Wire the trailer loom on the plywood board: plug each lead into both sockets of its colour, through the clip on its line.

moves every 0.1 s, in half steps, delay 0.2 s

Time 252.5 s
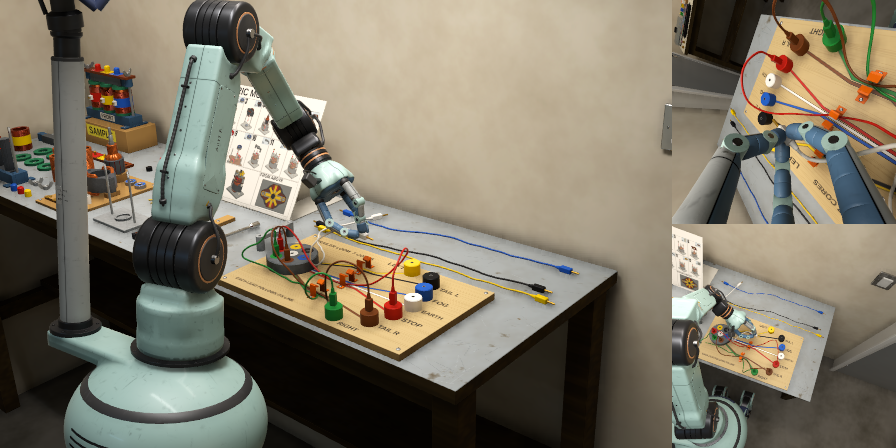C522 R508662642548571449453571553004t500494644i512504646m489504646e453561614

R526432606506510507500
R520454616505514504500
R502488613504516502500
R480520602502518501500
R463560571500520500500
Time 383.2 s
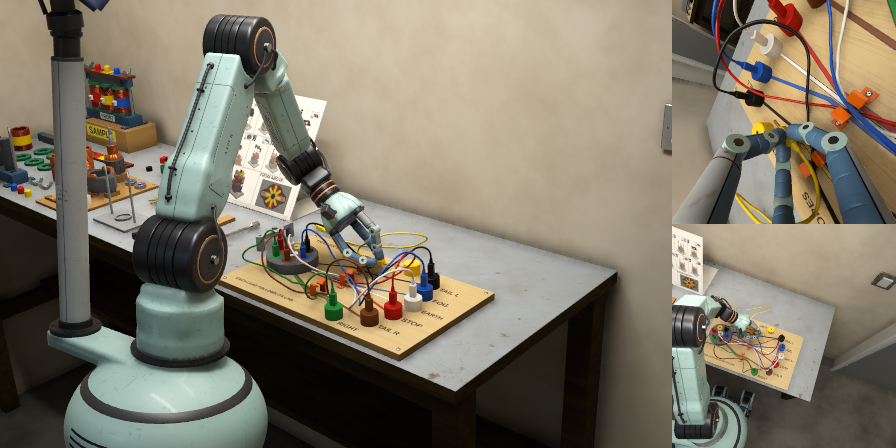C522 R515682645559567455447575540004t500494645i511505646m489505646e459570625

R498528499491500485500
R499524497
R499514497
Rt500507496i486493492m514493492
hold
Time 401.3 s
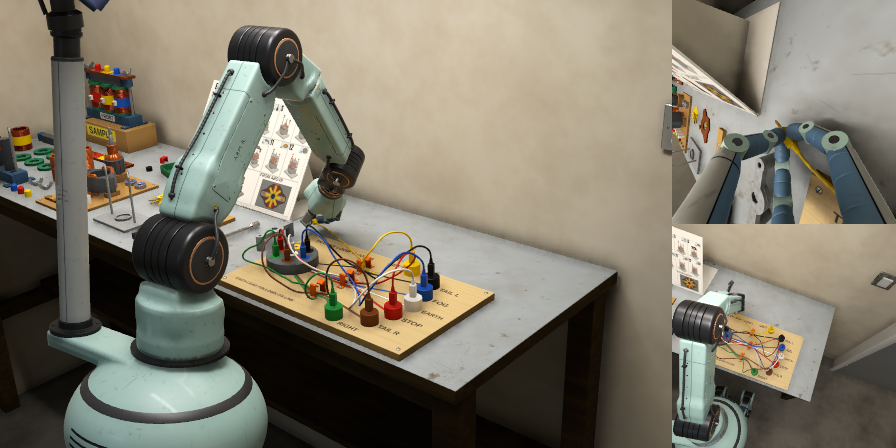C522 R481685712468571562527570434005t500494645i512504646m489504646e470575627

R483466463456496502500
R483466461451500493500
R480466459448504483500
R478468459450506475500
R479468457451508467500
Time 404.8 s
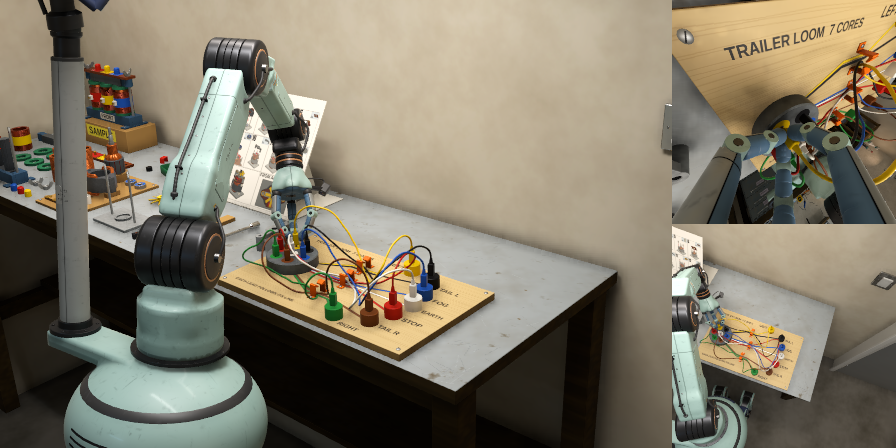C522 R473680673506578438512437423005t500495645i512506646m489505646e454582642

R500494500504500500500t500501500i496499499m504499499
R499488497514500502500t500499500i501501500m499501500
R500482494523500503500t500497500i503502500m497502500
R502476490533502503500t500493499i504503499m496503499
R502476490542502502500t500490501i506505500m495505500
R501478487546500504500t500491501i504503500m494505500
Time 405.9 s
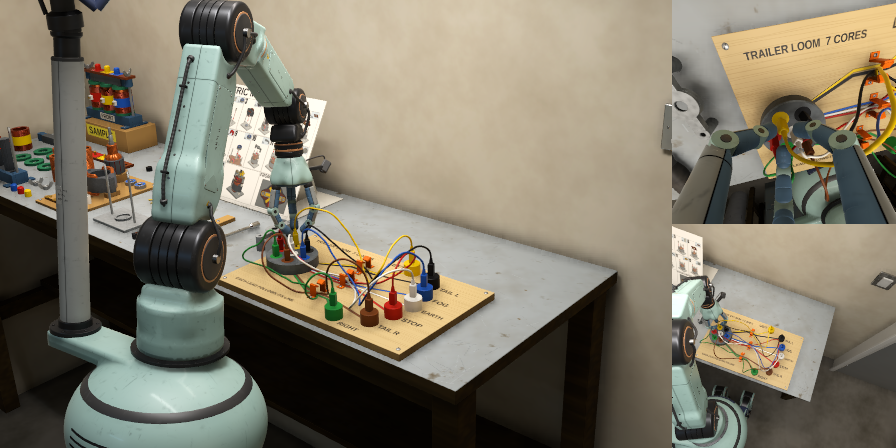C522 R473674670501599485513485402023t500482646i517510647m482510646e451561614

hold
Rm500501501
Rt500505500i495497500m503498501
R500504500m503497500
R499506502499500502500t500505500m504497500
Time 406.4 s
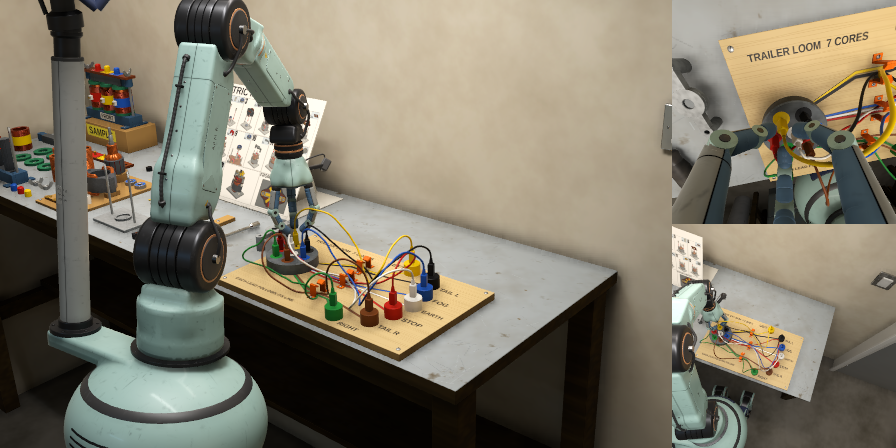C522 R473673670501599490513490401023t500481647i516510647m482511647e450559610

Rt500505500i495497500m505496500
Rt500505500i495497500
R500502500t500505500i495497500m504496500
R500504500t500505500i495497499m505496499
R500508500t500503500i499499499m505496499
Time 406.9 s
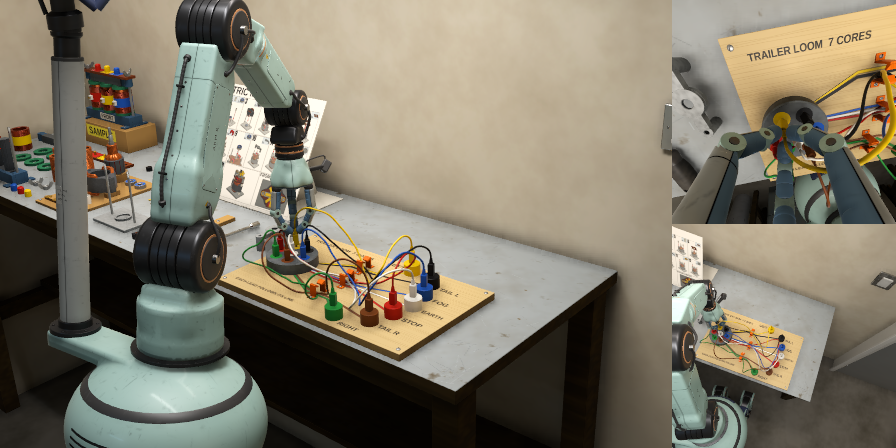C522 R473674670500599489513489401008t500489647i509505647m488508647e451559611

R500510500t500500499m505497499
R498514499t500503498i495497498m503497498
R500516500t500507497i490494495m508494495
R500518500t500512495i485491492m512492492
R498522499t500512494i484491490m514491491
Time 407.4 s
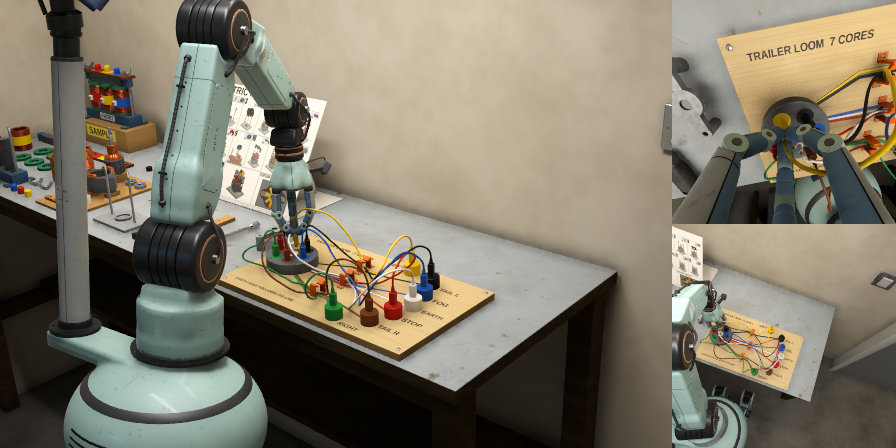C522 R473675670501599490513490401003t500492646i508505647m492506647e451560612

hold
hold
R498506499t500510494m513491491
R500496500t500501497i494496495m505496495
R500486500t500483500i511506499m488505499
R498474499t500474501i523513500m477512500
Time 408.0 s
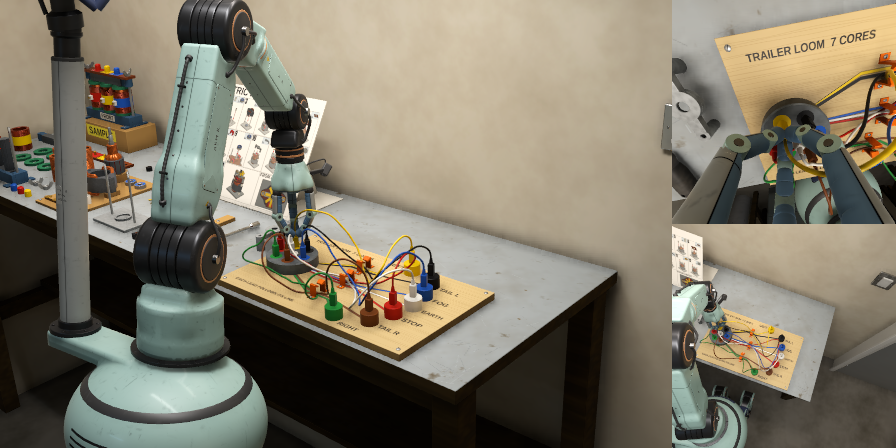C522 R473676670500599489513489401002t500493646i508505647m492506647e451560612

R494456498t500472501i527516501m474514501
R492440499t500483500i519511501m482510501
R490422503496500498500
R488410508492498499500t500498500i502502500m498501500
R490412524487496499500
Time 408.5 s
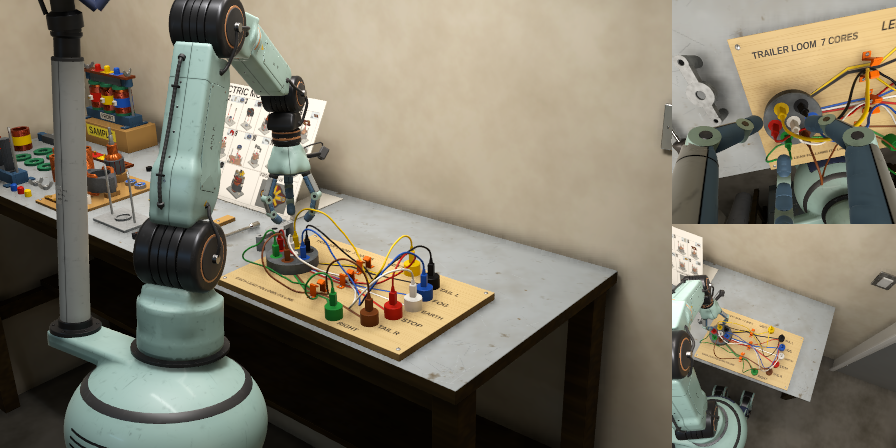C522 R472665670501599489513489401057t500463646i532518647m468518646e449557607

R494424541484496498500
R497446544482496497500
R498470536484498498500
R501488520
hold
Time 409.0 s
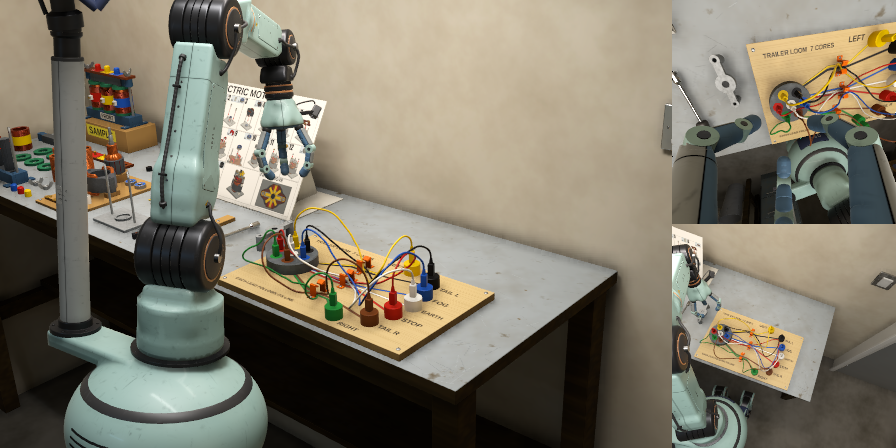C522 R470645678504597477516477404060t500462647i533519647m467519646e448558609

R500500500
hold
Rt500493500i496497500m504498501
Ri497498501m503498501
hold
Ri497498501m503498501
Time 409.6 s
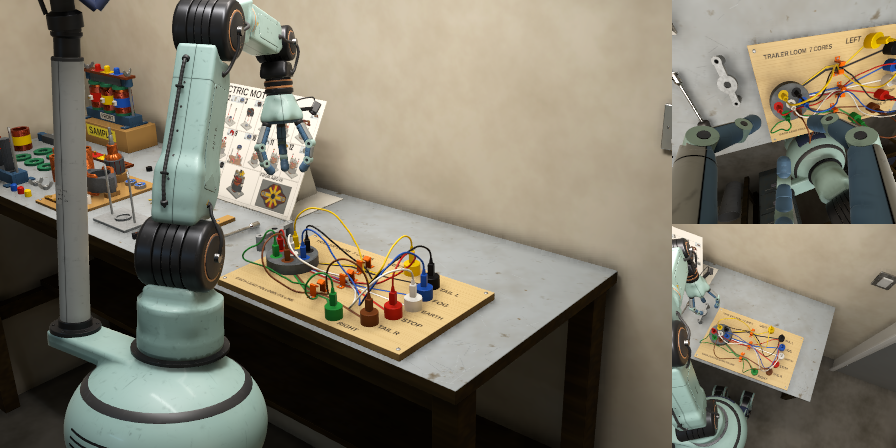C522 R470644679504597475516474405060t500461647i532519647m468519646e448560613

Ri497498501m503498501
Ri497498501
Ri497498501m503498501
Ri497498501m503499501
Ri497498501m503499501
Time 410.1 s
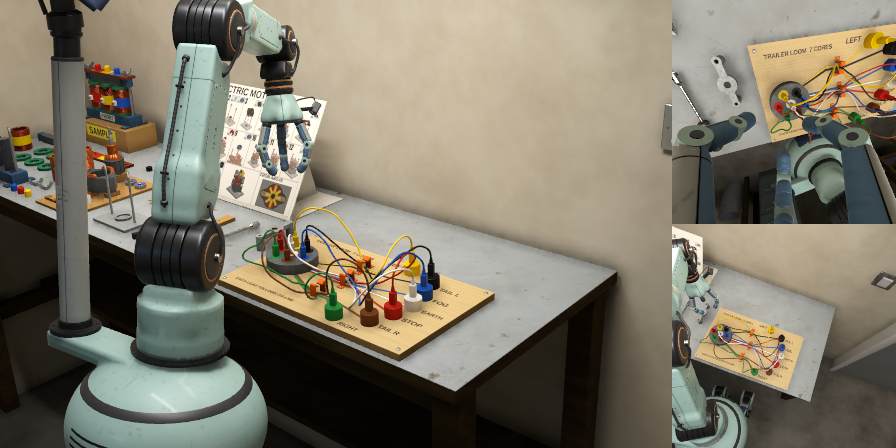C522 R470644679504597475516474405057t500456647i528516648m472516648e449560613

Ri497498501m503499501
Ri497498501m503498501
Ri497498501m503498501
Ri496498500m503498501
R501500498499494502500i495498500m504498500
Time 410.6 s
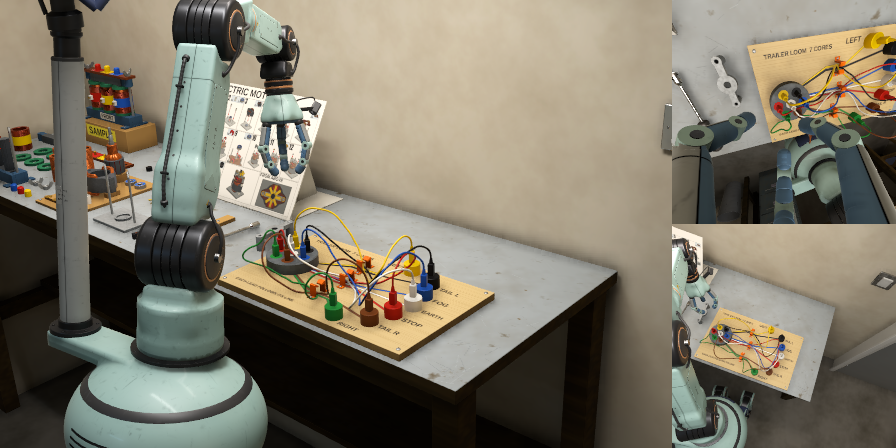C522 R470644679504597475516474405051t500456647i524514650m476514650e449560613

R507500488500470506500i495497499m505497499
R512500477499442513500i495497499m505497499
R516498466498418516500i495497499m505497499
R520498461497404518500i495497499m505497499
R523498460497398518500i495497499m505497499
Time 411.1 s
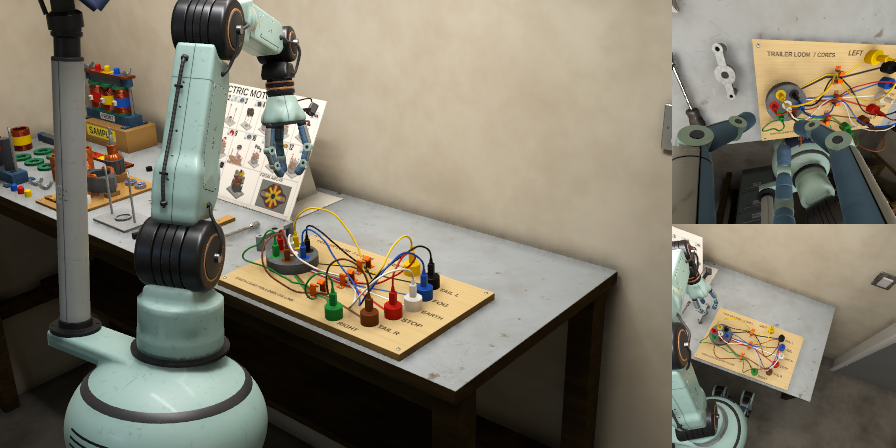C522 R471644677504597475539476411042t500456647i518510650m481511650e448559611

R523498455497394518500i495497498m505497499
R523498455495394517500i495497498m505497499
R524498456493396517500i495497498m505497498
R526500457492398514500m505497498
R526500457492398514500
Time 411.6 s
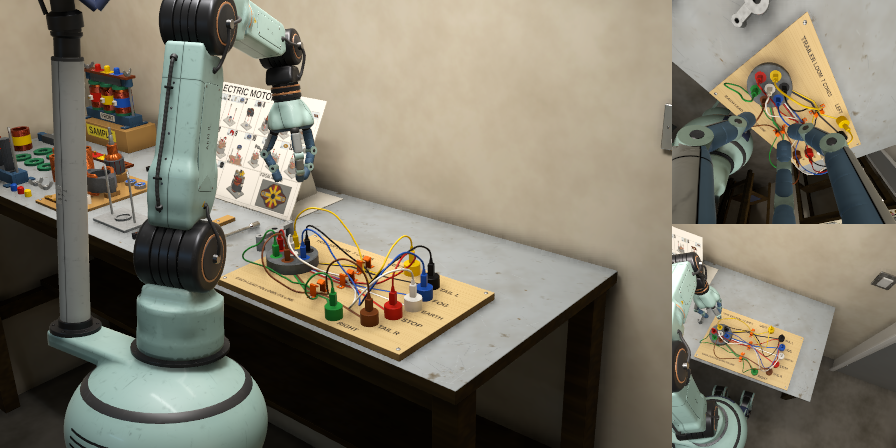C522 R478643665509597480598487483031t500455647i511506648m488507648e446555599

R526502457490396513500
R528508457487396512500
R529514460484396513500
R528516464484398513500
R528520464481396514500
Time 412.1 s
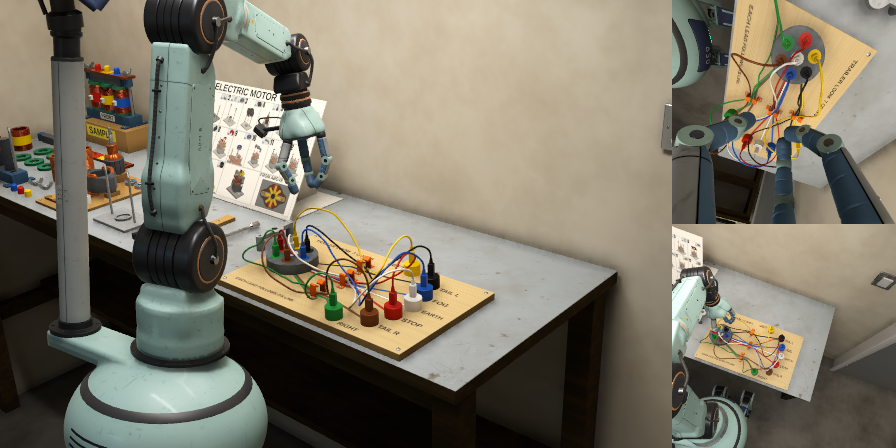C522 R485644653514598484569502573025t500455647i508504647m493504647e443552589

R525520465480396513500
R526520467480398513500
R525520469480402513500
R524526473482412512500
R520532478485430509500
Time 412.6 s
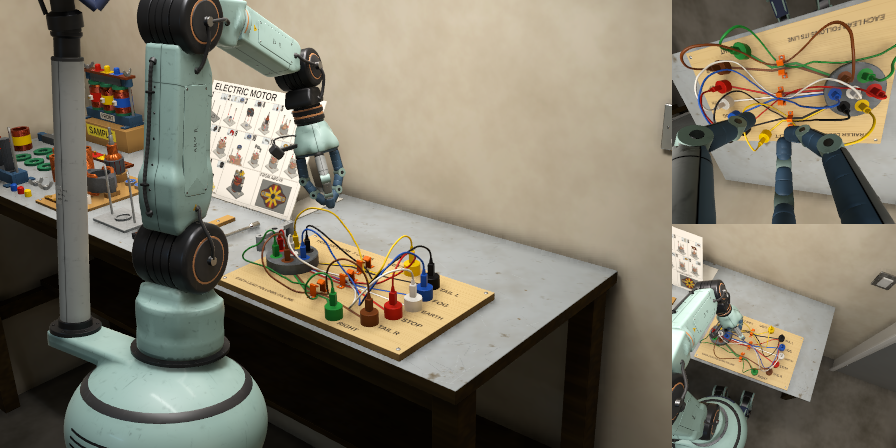C522 R493649644517597483478521595025t500455647i508504647m493504647e442551586

R513542484489454506500
R506548491495476502500
R502554496497490501500
R501554498
R501552498
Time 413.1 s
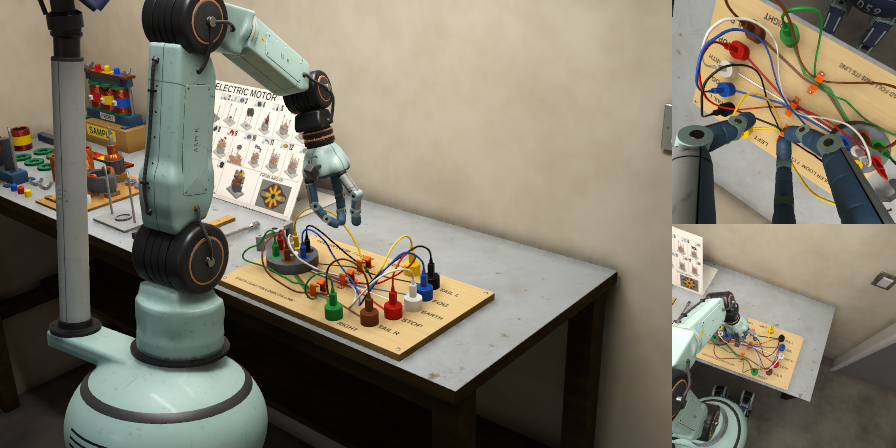C522 R498660638519596482429526566025t500455647i508504647m493504647e444552589

R501546498
R501534498
R500520500
R500510500502500501500
hold
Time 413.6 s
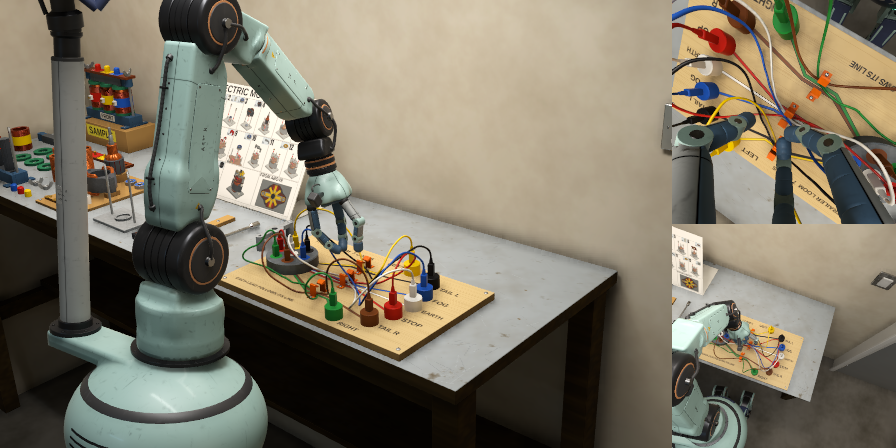C522 R498672638519596482429527565025t500455647i508504647m493504647e449554596

hold
hold
R500512500
R499526502
R501530503
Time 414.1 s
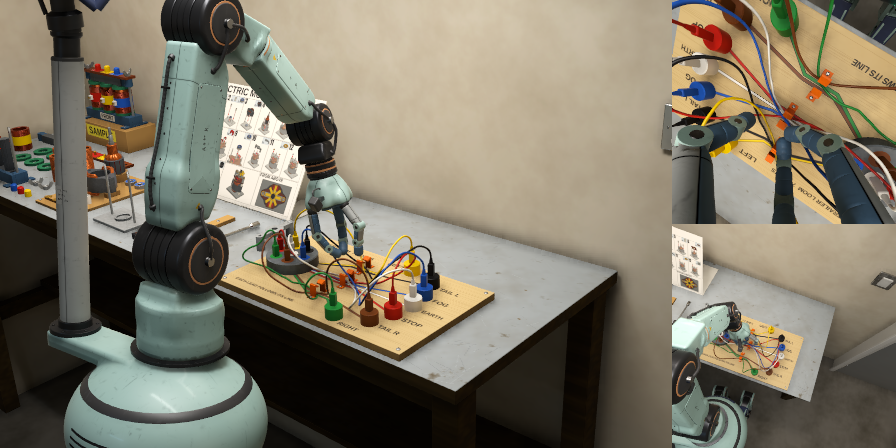C522 R498674638519597482428526565025t500455647i508504647m493504647e449554596

R499530502
R499528502
R497526503
R497524503
R499522502
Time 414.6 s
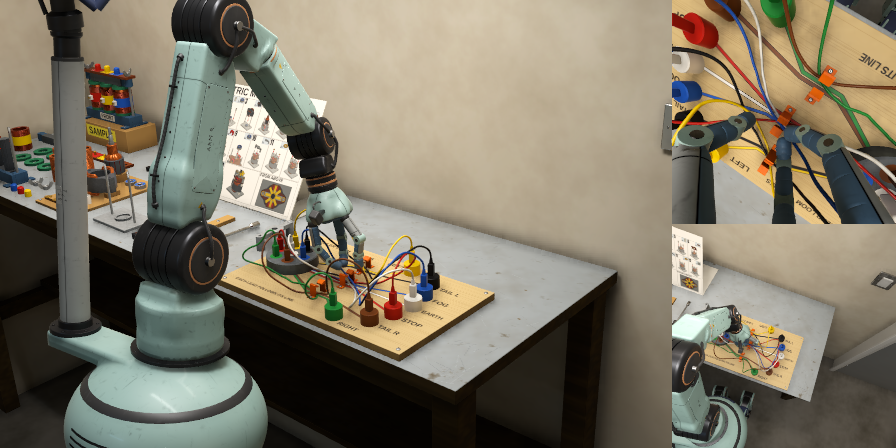C522 R498681638519597482429526565025t500455647i508504647m493504647e452556601

R502516505
R503510508
R507504509
R510498508
R509490506
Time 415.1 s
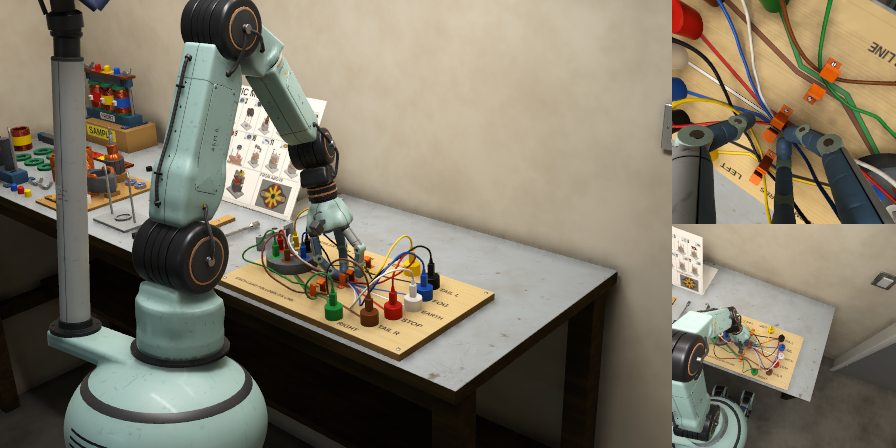C522 R498686639519597482428526565025t500455647i508504647m493504647e455558605

R505484504
R502480501
R501478498
R502472496
R502466496
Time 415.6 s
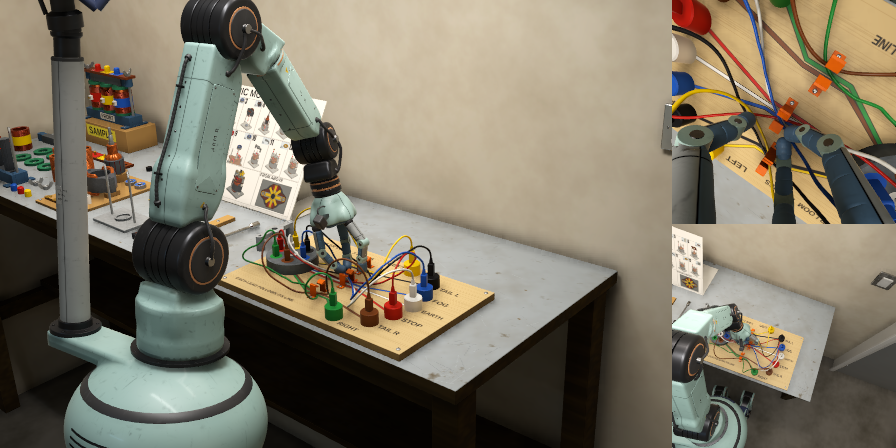C522 R499683641519597482428526565025t500455647i508504647m493504647e454558604

R502456494
R503448493
R501454492
R500470496
R501484498
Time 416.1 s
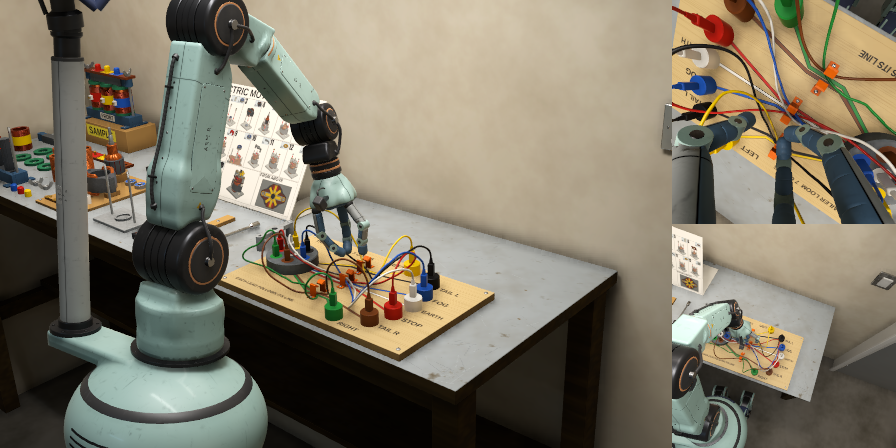C522 R500673639519597483428526565025t500455647i508504647m493504647e450555597

hold
hold
hold
R501470503t500506500i526515500m474515500
R502438505t500503500i528517500m472517500
